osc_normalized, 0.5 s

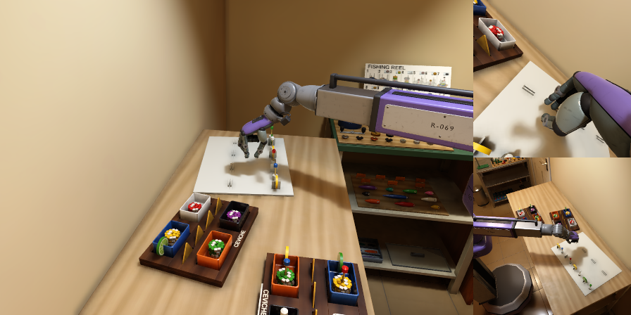R 715 -241 102, 1 -1 -100, 99 14 1, 15, tips 15 33 122, 24 63 123, 6 63 123, -8 32 78, -18 32 70. Base. Camera 536 736 599, 20 -86 -46, -97 -23 1

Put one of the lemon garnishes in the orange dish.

[-0.217, -0.700, -0.003, 0.018, 0.003, 0.069, 0.66, 0.000, 0.000, 0.000, 0.000, 0.000, 0.000, 0.000, 0.000, 0.000, 0.000, 0.000, 0.000, 0.000, 0.000, 0.000, 0.000, 0.000, 0.000]
